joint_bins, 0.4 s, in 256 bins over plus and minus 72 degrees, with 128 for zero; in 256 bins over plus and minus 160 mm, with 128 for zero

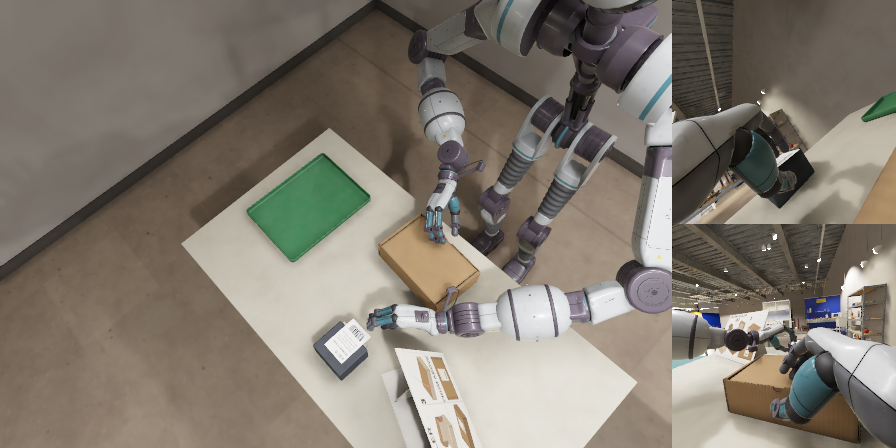R joints 9 45 -45 127 -33 -31 103, 470 -26 875, 38 65 -66, 90 -9 43, 46, tips 21 25 153, 30 91 154, 6 91 154. L joints 55 35 -66 80 56 9 -3, 820 30 867, 57 -48 -67, -50 44 -75, 35, tips 21 -31 153, 30 -85 154, 6 -86 154. Torso joints 540. Base. Camera 1093 352 2291, -25 -41 -88, -74 67 -10

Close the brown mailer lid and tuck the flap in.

130 130 128 133 133 124 126 97 128 128 128 128 128 128 128 128 128 133 125 123 122 127 131 132 75 128 128 128 128 128 128 128 128 128 128 128 128 128
